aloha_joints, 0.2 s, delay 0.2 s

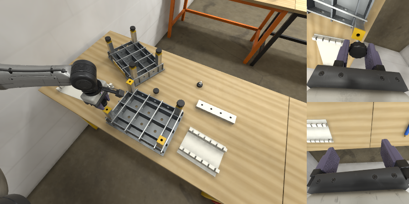R joints -32 127 15 101 119 -64 20, 480 -450 310, 0 0 -100, 0 -100 0, 94. L joints 104 71 -115 127 86 -78 -32, 396 338 209, 0 0 -100, -100 -6 0, 37. Torso joints 374. Base. Head 23 60. Camera 221 26 706, 46 19 -87, 39 -92 0
[1.808, 1.240, -2.006, 2.208, 1.503, -1.359, -0.552, 0.39, -0.563, 2.225, 0.255, 1.771, 2.077, -1.112, 0.350, 1.00, 0.374, 0.000, 0.000, 0.000, 0.401, 1.051]

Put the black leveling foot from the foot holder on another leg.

[1.799, 1.240, -2.009, 2.208, 1.497, -1.353, -0.550, 0.00, -0.563, 2.225, 0.255, 1.771, 2.077, -1.112, 0.350, 1.00, 0.373, 0.000, 0.000, 0.000, 0.401, 1.051]
